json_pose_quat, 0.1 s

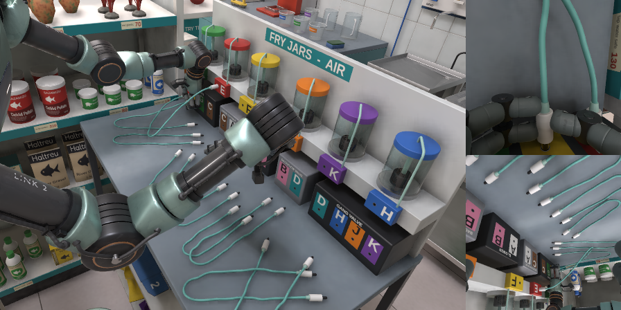R 556 -41 1070, 9 66 -75, -99 14 0, 126, tips 0 -75 146, 12 74 147, -12 74 147. L 579 545 887, -8 34 -94, -14 93 34, 6, tips 0 13 128, 12 -9 130, -12 -10 130. Base. Camera 295 -604 1516, 32 74 -59, 94 -34 7
{"right": {"position": [0.556, -0.041, 1.070], "rotation": [0.269, -0.614, 0.704, 0.235], "gripper": 0.126, "thumb": [0.000, -0.075, 0.146], "index": [0.012, 0.074, 0.147], "middle": [-0.012, 0.074, 0.147]}, "left": {"position": [0.579, 0.545, 0.887], "rotation": [0.028, 0.077, -0.981, -0.174], "gripper": 0.006, "thumb": [0.000, 0.013, 0.128], "index": [0.012, -0.009, 0.130], "middle": [-0.012, -0.010, 0.130]}, "base": [0.000, 0.000, 0.000]}

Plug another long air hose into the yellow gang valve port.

{"right": {"position": [0.556, -0.041, 1.071]}, "left": {"position": [0.586, 0.546, 0.887], "gripper": 0.000, "thumb": [0.000, -0.001, 0.118], "index": [0.012, 0.003, 0.122], "middle": [-0.012, 0.004, 0.122]}}
